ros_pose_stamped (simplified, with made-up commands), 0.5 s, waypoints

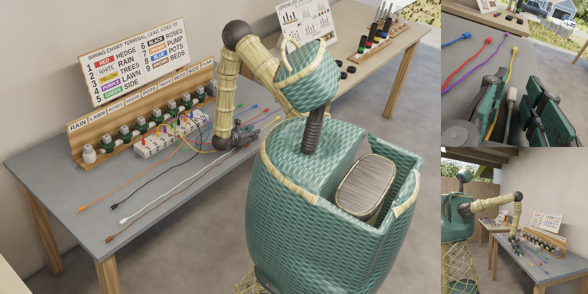R 509 -529 33, -14 -94 -31, -99 15 0, 28. Base. Camera -266 944 1355, 41 -64 -65, -82 -58 5
pose: {position: {x: 0.5092, y: -0.5288, z: 0.0330}, orientation: {x: 0.527, y: -0.612, z: 0.384, w: 0.447}}
gripper: {position: 0.0284}
base: {forward: 0.0000, left: 0.0000, turn_left: 0.000}

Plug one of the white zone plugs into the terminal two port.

pose: {position: {x: 0.5079, y: -0.5355, z: 0.0336}, orientation: {x: 0.530, y: -0.610, z: 0.386, w: 0.445}}
